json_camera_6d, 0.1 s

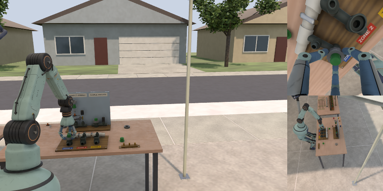R -511 283 1516, 1 97 23, 11 22 -97, 42, tips 0 -28 146, 27 14 147, -24 15 146. Base. Camera 685, -1 -97 -23
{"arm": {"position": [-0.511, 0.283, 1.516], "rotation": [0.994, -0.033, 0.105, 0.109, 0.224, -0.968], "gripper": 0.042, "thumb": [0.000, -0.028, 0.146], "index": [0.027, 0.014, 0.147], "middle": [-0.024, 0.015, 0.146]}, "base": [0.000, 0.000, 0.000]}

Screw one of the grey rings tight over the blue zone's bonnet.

{"arm": {"position": [-0.511, 0.283, 1.516], "rotation": [0.988, -0.043, 0.147, 0.153, 0.223, -0.963], "gripper": 0.028, "thumb": [0.000, -0.027, 0.146], "index": [0.026, 0.014, 0.147], "middle": [-0.023, 0.015, 0.146]}, "base": [0.000, 0.000, 0.000]}
